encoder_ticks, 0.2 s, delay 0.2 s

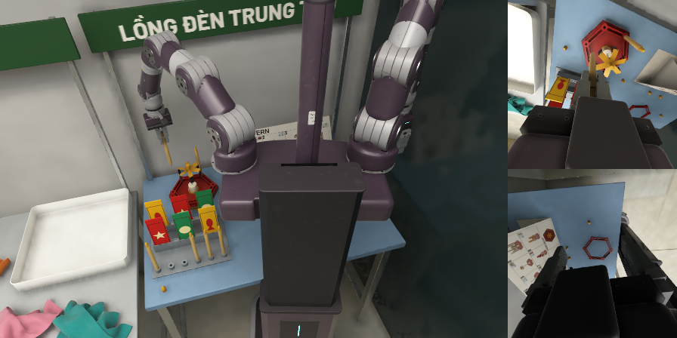R joints 32 14 16 139 1 10 35, 260 -310 384, 0 0 -100, -93 -38 0, 94. L joints 44 51 17 77 -1 36 -19, 395 512 294, -2 -1 -100, 42 -91 0, 13. Torso joints 971. Base. Camera -665 77 1140, 72 6 -69, 4 -100 -5
2408,2211,2233,3629,2057,2166,2449,94,2548,2628,2246,2919,2042,2457,1835,13,971,0,0,2048

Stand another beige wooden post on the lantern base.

2409,2210,2233,3630,2057,2166,2449,94,2490,2833,2201,2728,2049,2481,1761,0,971,0,0,2048
